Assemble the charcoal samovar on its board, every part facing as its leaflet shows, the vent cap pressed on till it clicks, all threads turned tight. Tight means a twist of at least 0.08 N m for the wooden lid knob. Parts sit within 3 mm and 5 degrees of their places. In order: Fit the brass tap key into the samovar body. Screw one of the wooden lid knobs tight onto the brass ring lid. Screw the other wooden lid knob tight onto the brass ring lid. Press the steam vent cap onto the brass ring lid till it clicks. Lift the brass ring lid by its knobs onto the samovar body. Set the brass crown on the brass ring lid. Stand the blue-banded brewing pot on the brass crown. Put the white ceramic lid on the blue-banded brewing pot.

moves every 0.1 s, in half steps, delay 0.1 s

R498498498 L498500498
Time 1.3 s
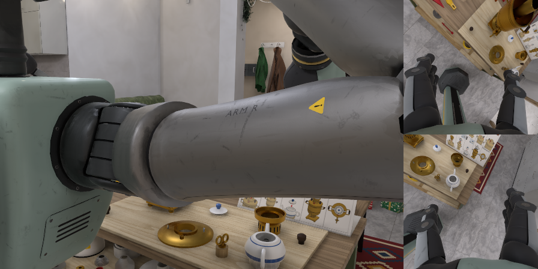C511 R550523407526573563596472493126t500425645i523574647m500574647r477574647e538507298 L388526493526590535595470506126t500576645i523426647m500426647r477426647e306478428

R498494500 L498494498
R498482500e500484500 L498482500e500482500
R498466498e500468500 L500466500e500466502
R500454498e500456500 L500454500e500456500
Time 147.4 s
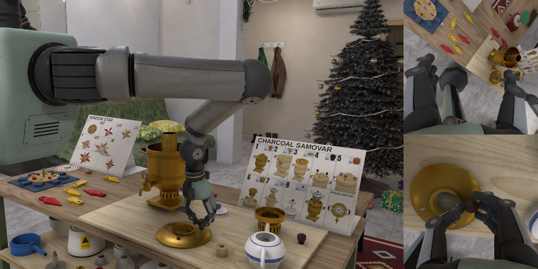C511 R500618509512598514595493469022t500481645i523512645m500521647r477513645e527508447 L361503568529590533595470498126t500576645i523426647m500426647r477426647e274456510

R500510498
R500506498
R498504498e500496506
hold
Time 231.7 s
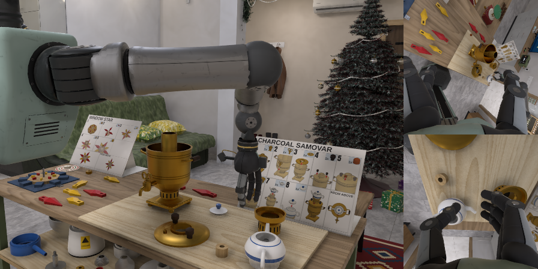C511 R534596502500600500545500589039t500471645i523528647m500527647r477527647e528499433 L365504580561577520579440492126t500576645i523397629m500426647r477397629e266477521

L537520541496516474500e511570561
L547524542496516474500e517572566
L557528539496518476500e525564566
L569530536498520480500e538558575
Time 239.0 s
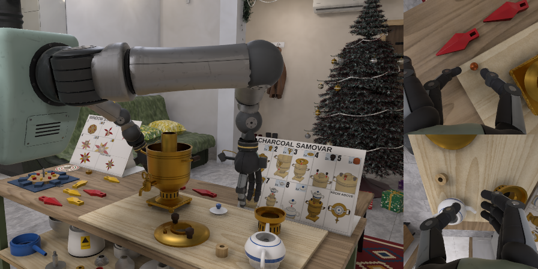C511 R534596501500600500545500589039t500471645i523528647m500527647r477527647e528499432 L458619618546587519537500407036t500528645i523397629m500474646r477397629e368513576

L510534495500500500500
L504532498
L500524498
L496516500
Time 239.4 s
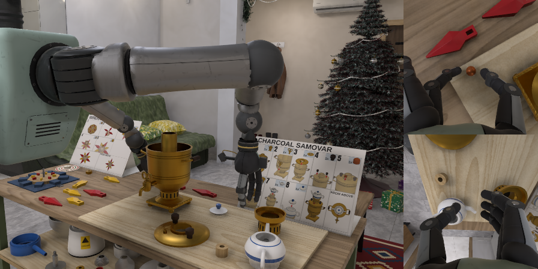C511 R534596501500600500545500589039t500471645i523528647m500527647r477527647e528499432 L460626617546587518537500407036t500528645i523397629m500474646r477397629e372518574

L496510498
L498504500
hold
hold
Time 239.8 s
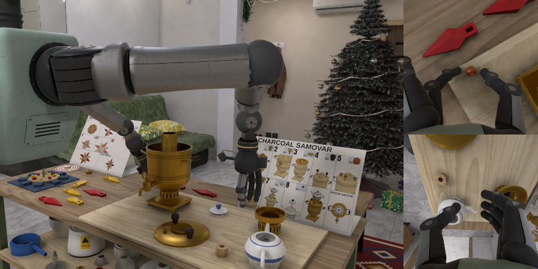C511 R534596501500600500545500589039t500471645i523528647m500527647r477527647e528499432 L460627617547587518537500407035t500528645i523397629m500474646r477397629e372519574

Lt500499500m500501500
Lt500496500m500504500
hold
Lm500504500
Lt500496500m500504500
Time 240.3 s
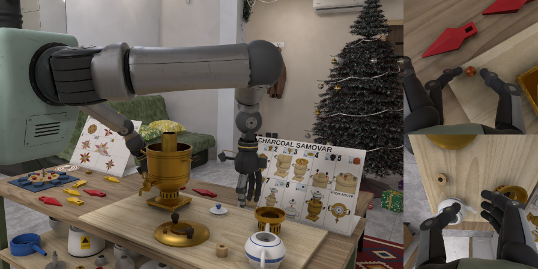C511 R534596501500600500545500589039t500471645i523528647m500527647r477527647e528499432 L460627617547587518537500407032t500527645i523397629m500477646r477397629e372519574

L496504502m500504500
Lt500496500m500504500
Lt500496500m500504500
Lm500504500
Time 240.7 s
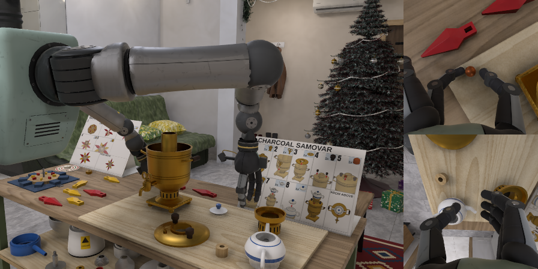C511 R534596501500600500545500589039t500471645i523528647m500527647r477527647e528499433 L460627616547587518536499407026t500526645i523397629m500482646r477397629e372519574

Lt500495500m500504500
Lm500504500
Lt500495500m500504500
Lt500494500m500504500
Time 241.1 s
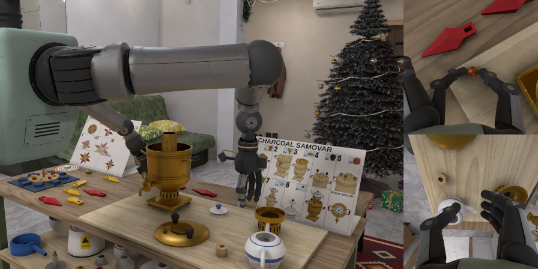C511 R534596501500600500545500589039t500471645i523528647m500527647r477527647e528499433 L460627616547587518536499407022t500525645i523397629m500485646r477397629e372519574

Lm500505500
Lt500496499i500501501m500503499r500501501
Lt500492497i500504504m500509496r500504504
Lt500488496i500506505m500514493r500506505
